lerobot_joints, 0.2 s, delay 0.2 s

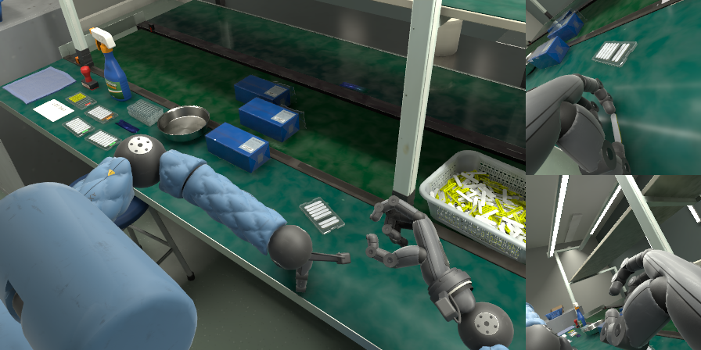R joints 58 32 -36 96 129 -34 -10, 605 -41 208, -21 97 -14, 80 25 54, 8, tips 17 29 108, 25 64 109, 6 44 75, -13 40 66. L joints 112 17 -110 101 63 -94 129, 592 101 -1, 0 0 -100, -74 -68 0, 24, tips 17 -19 108, 26 -74 109, 6 -44 75, -13 -40 67. Torso joints 172. Camera 95 -333 807, 54 55 -64, 67 -74 -9
{"right_j1.pos": 57.9, "right_j2.pos": 31.8, "right_j3.pos": -36.2, "right_j4.pos": 96.1, "right_j5.pos": 129.0, "right_j6.pos": -34.0, "right_j7.pos": -10.0, "right_grip.pos": 8, "right_thumb_x.pos": 17.5, "right_thumb_y.pos": 29.1, "right_thumb_z.pos": 107.8, "right_index_x.pos": 25.5, "right_index_y.pos": 63.6, "right_index_z.pos": 109.2, "right_middle_x.pos": 5.6, "right_middle_y.pos": 43.6, "right_middle_z.pos": 75.0, "right_ring_x.pos": -13.1, "right_ring_y.pos": 40.0, "right_ring_z.pos": 66.3, "left_j1.pos": 111.6, "left_j2.pos": 17.3, "left_j3.pos": -109.6, "left_j4.pos": 101.2, "left_j5.pos": 62.9, "left_j6.pos": -94.2, "left_j7.pos": 128.9, "left_grip.pos": 25, "left_thumb_x.pos": 17.3, "left_thumb_y.pos": -18.7, "left_thumb_z.pos": 107.6, "left_index_x.pos": 26.5, "left_index_y.pos": -74.0, "left_index_z.pos": 108.7, "left_middle_x.pos": 5.6, "left_middle_y.pos": -43.7, "left_middle_z.pos": 75.0, "left_ring_x.pos": -13.1, "left_ring_y.pos": -40.2, "left_ring_z.pos": 66.9, "t1.pos": 172.2}

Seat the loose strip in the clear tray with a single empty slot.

{"right_j1.pos": 57.9, "right_j2.pos": 31.8, "right_j3.pos": -36.2, "right_j4.pos": 96.1, "right_j5.pos": 129.0, "right_j6.pos": -34.0, "right_j7.pos": -9.9, "right_grip.pos": 8, "right_thumb_x.pos": 17.6, "right_thumb_y.pos": 29.2, "right_thumb_z.pos": 107.8, "right_index_x.pos": 25.3, "right_index_y.pos": 63.7, "right_index_z.pos": 109.1, "right_middle_x.pos": 5.6, "right_middle_y.pos": 43.6, "right_middle_z.pos": 75.3, "right_ring_x.pos": -13.3, "right_ring_y.pos": 39.9, "right_ring_z.pos": 66.3, "left_j1.pos": 111.5, "left_j2.pos": 17.3, "left_j3.pos": -109.6, "left_j4.pos": 101.3, "left_j5.pos": 63.0, "left_j6.pos": -94.3, "left_j7.pos": 128.8, "left_grip.pos": 9, "left_thumb_x.pos": 17.2, "left_thumb_y.pos": -22.5, "left_thumb_z.pos": 106.4, "left_index_x.pos": 25.4, "left_index_y.pos": -69.6, "left_index_z.pos": 107.7, "left_middle_x.pos": 5.6, "left_middle_y.pos": -43.8, "left_middle_z.pos": 70.9, "left_ring_x.pos": -13.1, "left_ring_y.pos": -40.2, "left_ring_z.pos": 62.9, "t1.pos": 172.1}
